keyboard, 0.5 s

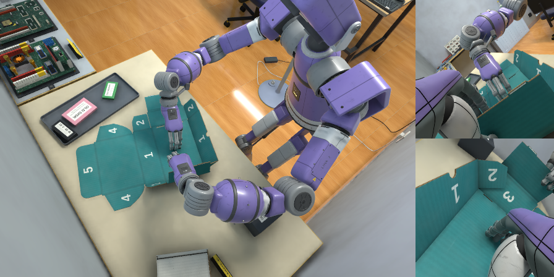R -37 946 543, -9 99 -6, 33 -3 -94, 96, tips 15 -14 121, 21 106 124, 4 106 125, -13 107 122. L -2 835 345, -15 96 21, 33 25 -91, 33, tips 16 -25 124, 21 -70 125, 4 -74 125, -12 -71 122. Base. Camera 960, 9 87 49, 99 -10 0

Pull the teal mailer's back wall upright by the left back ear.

R> x6 L> a50 f18 s38 k4 j7 x19 thumb 0 -5 -1 index 0 3 -1 middle 0 4 0
